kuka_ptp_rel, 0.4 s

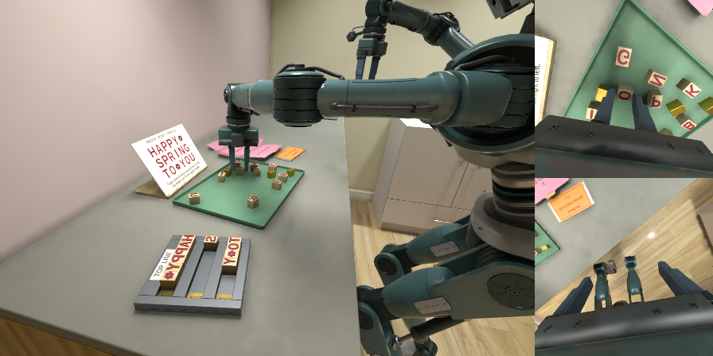R joints 127 37 -99 104 -58 96 -114, 394 -136 277, 0 0 -100, 0 -100 0, 110. L joints 87 40 -95 68 -89 83 -24, 573 288 33, 0 -1 -100, -79 -62 1, 30. Torso joints 334. Base. Camera 60 784 338, 57 -70 -43, -77 -64 3

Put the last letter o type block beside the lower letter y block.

L: PTP_REL {A1 -0.31, A2 -0.04, A3 -0.08, A4 0.01, A5 -0.12, A6 -0.34, A7 0.07}
